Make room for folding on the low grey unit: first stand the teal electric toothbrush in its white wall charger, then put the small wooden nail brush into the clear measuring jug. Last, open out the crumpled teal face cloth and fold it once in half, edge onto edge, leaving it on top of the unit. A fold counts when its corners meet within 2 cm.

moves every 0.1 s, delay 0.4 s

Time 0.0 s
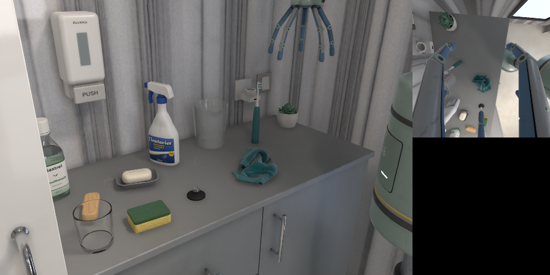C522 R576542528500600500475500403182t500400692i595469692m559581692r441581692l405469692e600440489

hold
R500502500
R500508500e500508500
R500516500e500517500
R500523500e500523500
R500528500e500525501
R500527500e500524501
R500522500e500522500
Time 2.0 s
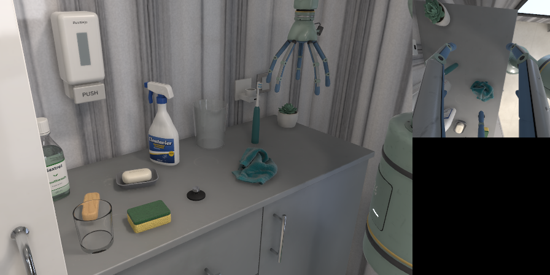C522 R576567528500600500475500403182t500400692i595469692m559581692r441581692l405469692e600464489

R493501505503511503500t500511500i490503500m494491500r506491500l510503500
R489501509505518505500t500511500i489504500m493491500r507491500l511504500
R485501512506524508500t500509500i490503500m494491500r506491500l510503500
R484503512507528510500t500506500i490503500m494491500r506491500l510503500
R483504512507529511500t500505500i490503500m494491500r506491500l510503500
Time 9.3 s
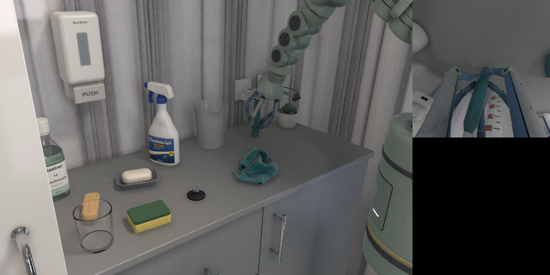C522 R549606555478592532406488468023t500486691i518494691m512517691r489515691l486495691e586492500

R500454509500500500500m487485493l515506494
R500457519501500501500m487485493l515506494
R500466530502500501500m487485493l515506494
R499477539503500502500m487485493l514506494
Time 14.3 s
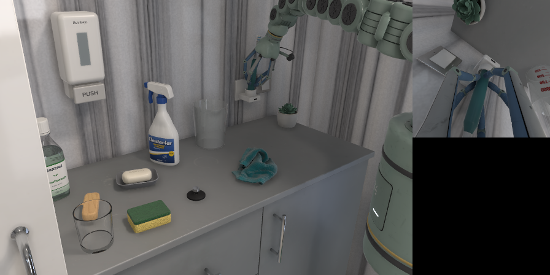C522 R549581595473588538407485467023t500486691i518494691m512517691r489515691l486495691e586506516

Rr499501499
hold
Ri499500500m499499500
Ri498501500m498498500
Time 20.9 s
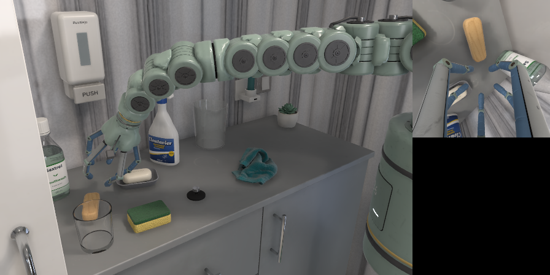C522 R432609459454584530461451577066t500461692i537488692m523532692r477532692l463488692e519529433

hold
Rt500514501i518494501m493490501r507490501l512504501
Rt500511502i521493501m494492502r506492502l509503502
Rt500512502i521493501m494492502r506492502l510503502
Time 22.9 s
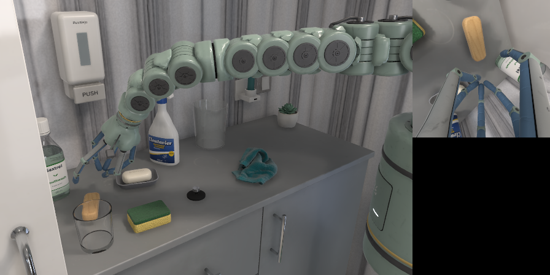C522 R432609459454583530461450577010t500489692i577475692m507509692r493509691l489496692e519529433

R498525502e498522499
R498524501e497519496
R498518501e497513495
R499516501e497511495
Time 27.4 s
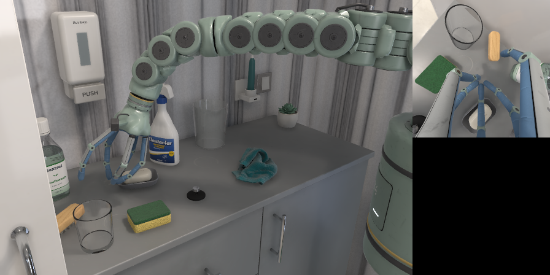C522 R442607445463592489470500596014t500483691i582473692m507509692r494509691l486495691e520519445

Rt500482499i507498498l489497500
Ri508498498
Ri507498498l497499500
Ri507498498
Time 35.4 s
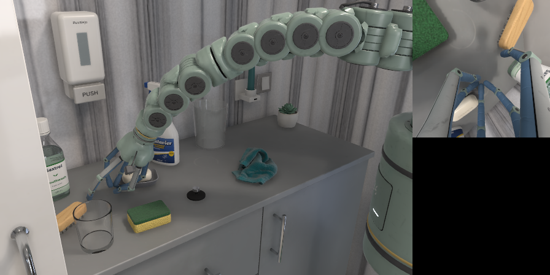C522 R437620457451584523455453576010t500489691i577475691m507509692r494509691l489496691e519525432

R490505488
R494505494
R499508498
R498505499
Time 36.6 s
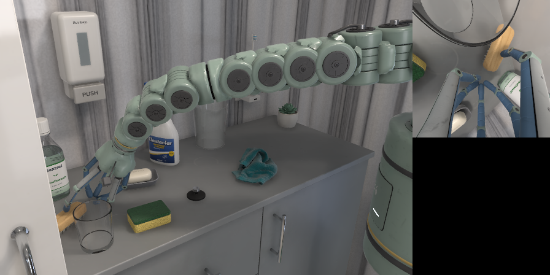C522 R428621446450584522456453576010t500489691i578475692m507509692r494509691l489496691e516537426

R506504509i493502500
R506503510
R506503510i488504501
R506503510i485505502
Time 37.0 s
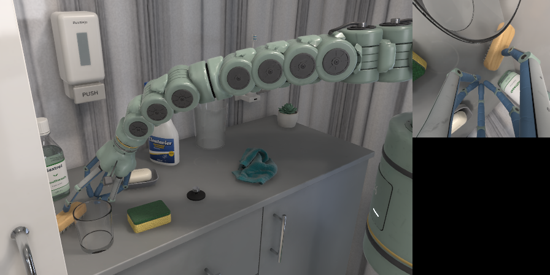C522 R429622447450584522455453576010t500489691i583473692m507509692r494509691l489496691e517535427

R506503510i482506502
R504503507i481506503
hold
R502504502i487504504
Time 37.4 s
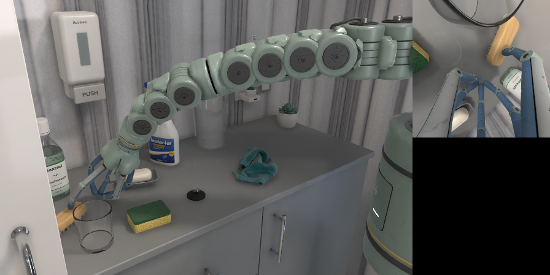C522 R431622450450584522455453576010t500489691i581474690m507509692r494509691l489496691e517533429

Ri491503503
Ri496501503
Ri501500501
Ri506498500
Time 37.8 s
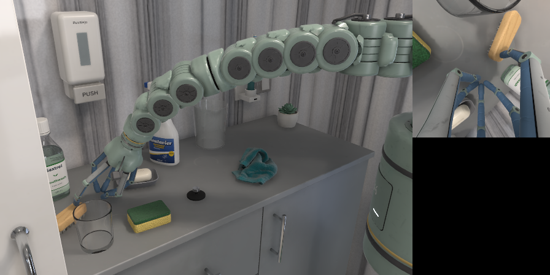C522 R431621452449583522456453576010t500489691i573476692m507509692r494509691l489496691e518531430

Ri510497498
R500500500i513496496
R499493500502499498500i511496495
R493489502503496501500i504499497
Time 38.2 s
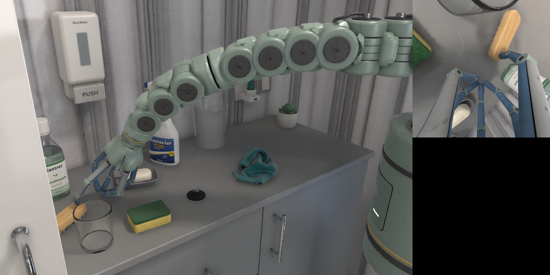C522 R432621453449583522456453576010t500489691i573476693m507509692r494509691l489496691e518531430

R487491505504492504500i495502501
R483497508505490505500i492503503
R482498509506489506500
R482498508505488506500i496501501
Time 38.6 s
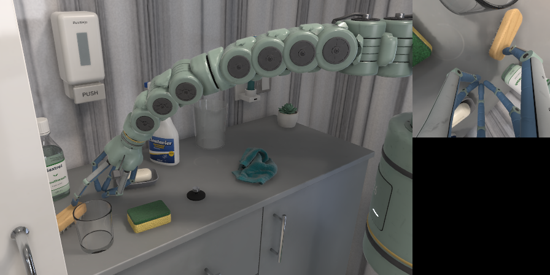C522 R431619453450584522454453575010t500489691i586472689m507509692r494509691l489496691e518530430

R482500507505488506500
R485504507504491505500
R489507504503493504500
R494512503e501520502
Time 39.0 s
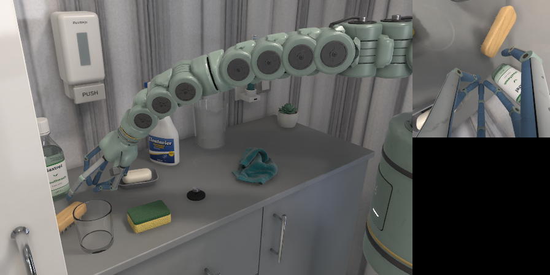C522 R424617456441578521448444564010t500489691i579474691m507509692r494509691l489496691e518535435

R498515502
R501512499
R505508499
R508503498
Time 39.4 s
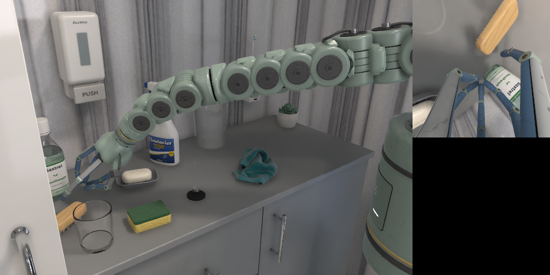C522 R418619458435574517444438554010t500489691i577475691m507509692r494509691l489496691e519546439

R510502497
R511500499
R511500499
R507492500i500500501
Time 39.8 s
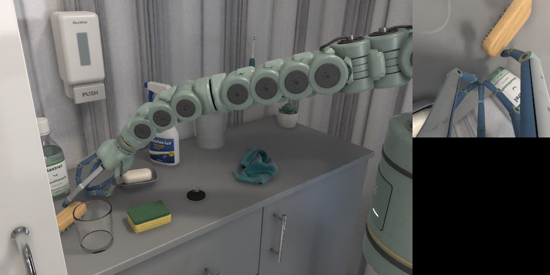C522 R419623458434573517444437554010t500489691i577475691m507509692r494509691l489496691e519544438

R504484500
R499474499498500500500
R499472496494502500500
R500482494489504499500i500500499
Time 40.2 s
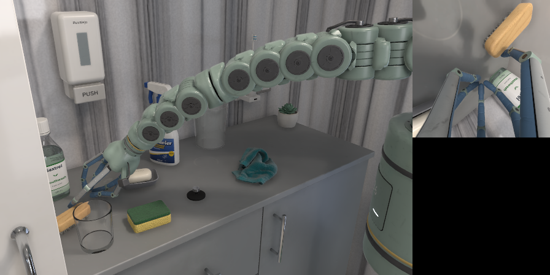C522 R423623457434573517444437554010t500489691i578475691m507509692r494509691l489496691e519537437

R500490489485505499500
R500495488482506499500
R499495488482506500500
R499495488482506500500
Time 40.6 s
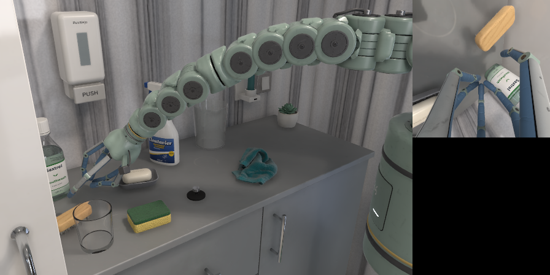C522 R423613456434574514445440559010t500489691i578475692m507509692r494509691l489496691e520528439

R500496489482506500500
R500497488481506500500
R500497487481506500500
R500496488482506500500
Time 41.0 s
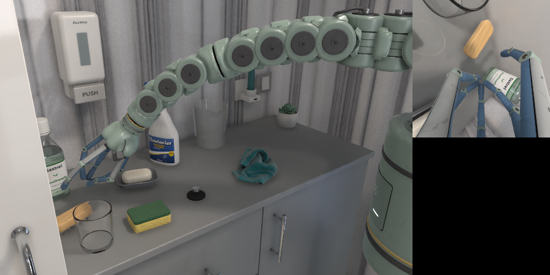C522 R423611450435576501451457576010t500489691i578475691m507509692r494509691l489496691e521528444

R500495488482506500500
R500496488482506500500
R500497489482505500500
R500497488481505499500
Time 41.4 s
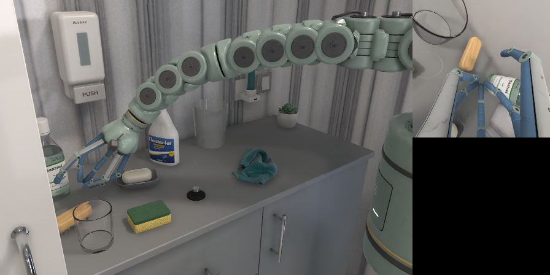C522 R423609444435575487459479589010t500489691i578475691m507509692r494509691l489496691e523530450

R500497488482506500500e507518512
R500498490485505500500e508516511
R501498493488504500500
R500499495493502500500
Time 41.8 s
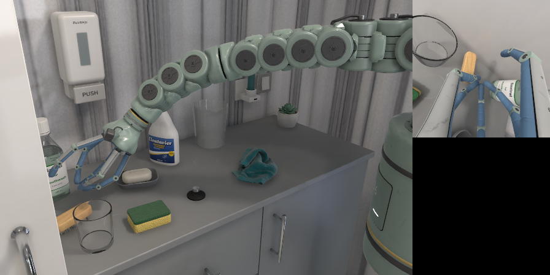C522 R423607438434570475467503594010t500489691i578475691m507509692r494509691l489496691e525534454

hold
R500500500499500500500
hold
hold
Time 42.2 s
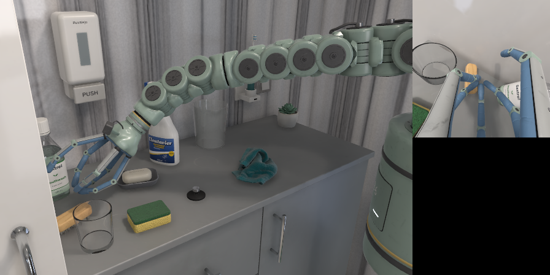C522 R423606433432565466474522594010t500489691i578475691m507509692r494509691l489496691e527539457

Ri483505501r494508499l491497499
Ri479507502r493510500l489496500
Ri480507502r492511501l488496501
Ri484505502r491513502l485495502
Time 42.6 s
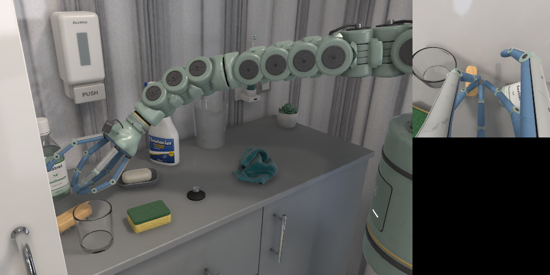C522 R423606433432564465474524594010t500489691i578475691m507509692r494509691l489496691e527539457

Ri485505501r491513501l485495501
Ri485505501r491512501l486495501
Ri485505500r491512500l486495500
Ri486505500r491512500l486495500
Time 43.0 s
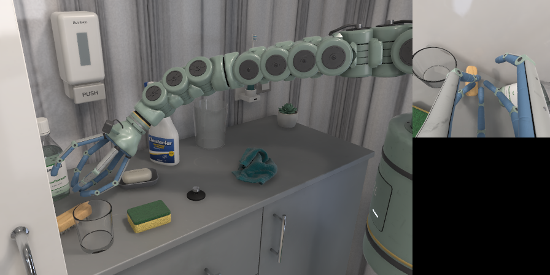C522 R423606433432564465474524594019t500489691i557482693m507509692r486519692l477493692e527539457

Ri486505500r491512499l486495499
Ri486505499r493510499l488496499
Ri486505499l493498499
Ri485505498
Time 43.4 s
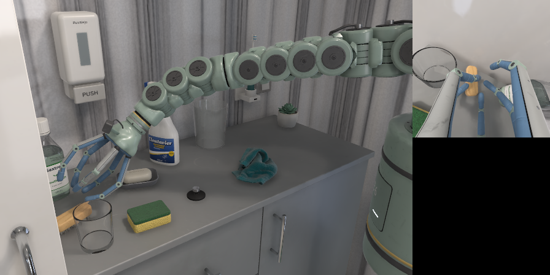C522 R423606433432564465474524594032t500489691i538488694m507509692r474535693l459487693e527539457

Ri488504498
R497503498
R491507494500499501500e493509492
R487511491e489517487
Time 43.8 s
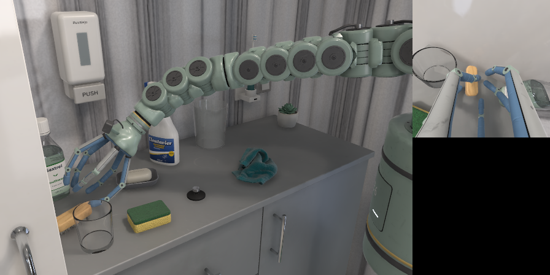C522 R423606433432564465474524594041t500489691i520493693m507509692r466547692l445482692e527539457

R487513491499499501500e489520485
R490513493
R493511496
R499515497e499517492
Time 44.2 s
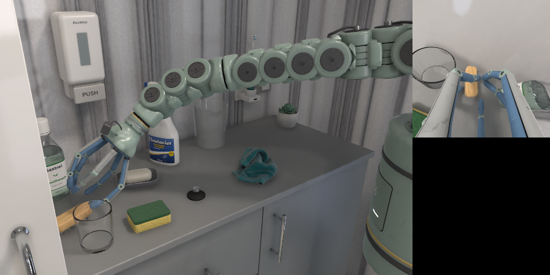C522 R421607432432563464473524593041t500489691i511497692m507509692r466547692l445482692e524543455

R499512499e500508493
R500510500501500501500e499504494
Re499502496
R500502500
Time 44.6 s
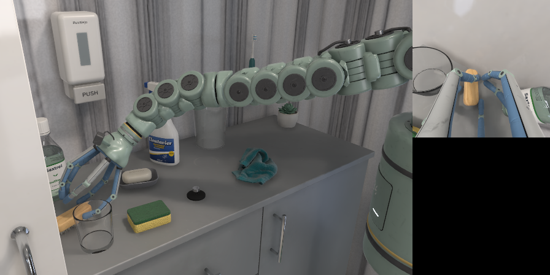C522 R418613429432563463472524593041t500489691i511497692m507509692r466547692l445482692e522553450

hold
hold
Rr507490500l513504500
Rr509487501l515505501
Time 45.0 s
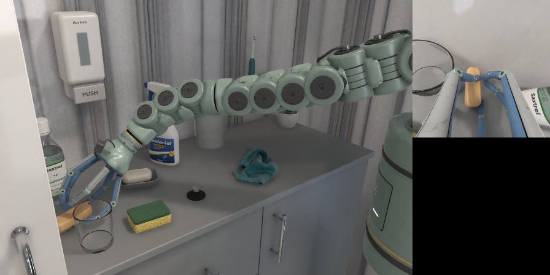C522 R418616430431562463472523593041t500489691i511497692m507509692r466547692l445482692e522553448

Rr509488501l514505501
Rr508488501l513504501
Rr509488500l514505500
Rr510486499l515505499
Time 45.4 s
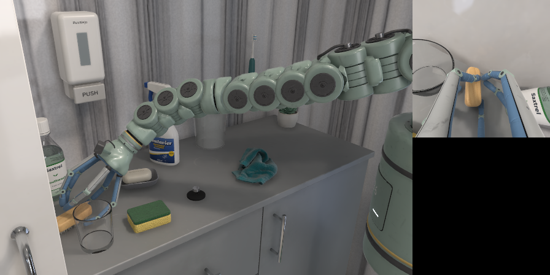C522 R418616429431562464472523593038t500489691i511497692m507509692r469542692l451484692e522553448

Rr508488498l512504499
Rr507489498l512504498
Rr506490498
Rr506490498
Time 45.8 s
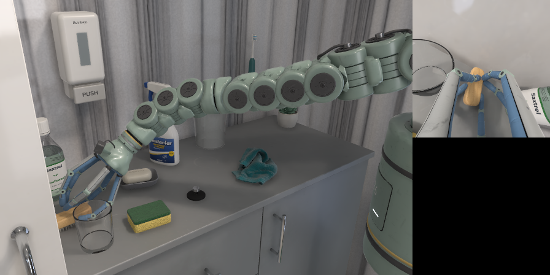C522 R418616429431562464472523593030t500489691i511497692m507509692r476533694l461487694e522553448

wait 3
R501491502499500500500
R505482504
R512476507e504452516
R520476510
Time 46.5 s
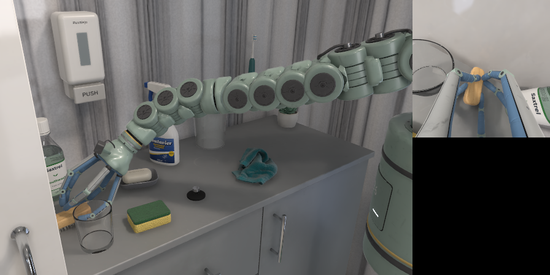C522 R418616429431562464472523593029t500489691i511497692m507509692r477532694l461487694e522553448

R526476513
R529475515501500498500
R533476517502499497500
R536478519503499497500e524460509
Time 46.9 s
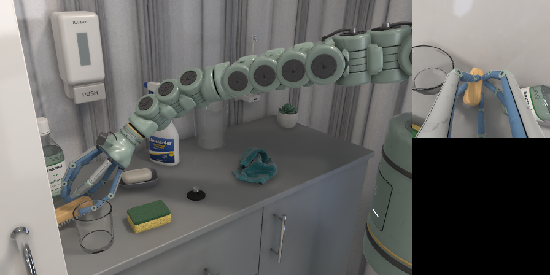C522 R421609431430562463472524593029t500489691i511497692m507509692r477532694l461487694e523536454

R539481521505500496500
R541482522506500495500
R541482521506500495500
R542483521505500494500
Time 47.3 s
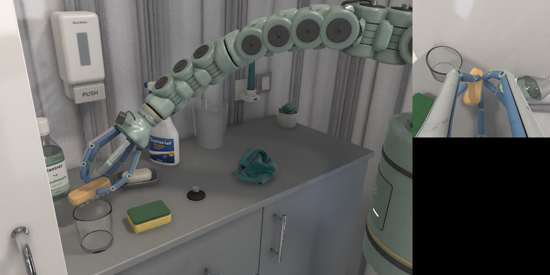C522 R434599438432564465473522594029t500489691i511497692m507509692r477532694l461487694e532518459

R541482520505499494500
R539481519506499495500
R539483522506500495500
R538483523505500494500
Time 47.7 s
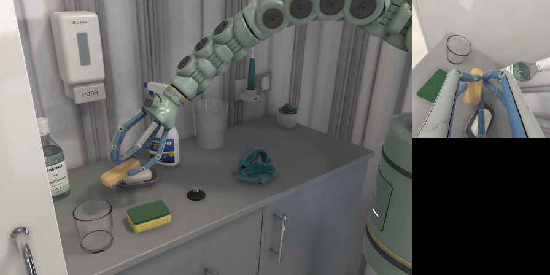C522 R451593449435571473476515596029t500489691i511497692m507509692r477532694l461487694e542502456

R535482525505500494500
R534483528506500494500
R531482530506499495500
R529483531505499495500e514485505
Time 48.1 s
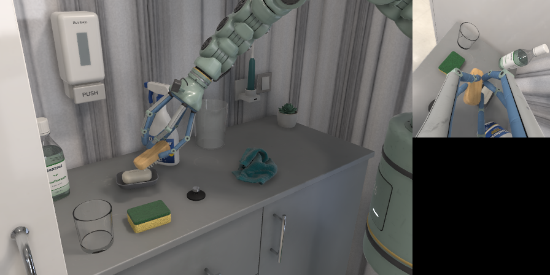C522 R469587459440577480477507597029t500489691i511497692m507509692r477532694l461487694e550490453

R528483532505500495500e514487505
R528483533506500494500e514488506
R528484535506500494500e513488509
R529485536506500495500e514489510
